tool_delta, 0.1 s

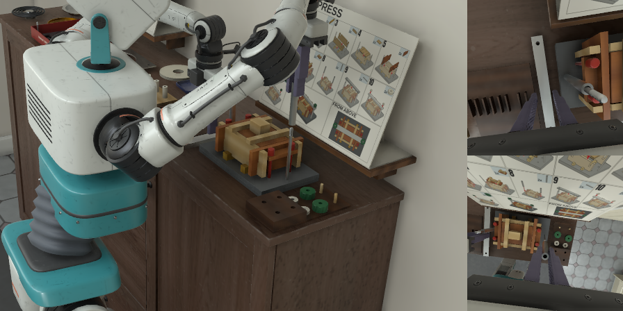R 167 660 1589, 0 100 0, 56 0 -83, 15. L -28 867 1814, 0 100 0, 56 0 -83, 38. Base. Camera 913, 2 46 89, 100 -5 0

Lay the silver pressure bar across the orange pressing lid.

R500500502500500500485 L500500503 B500500500
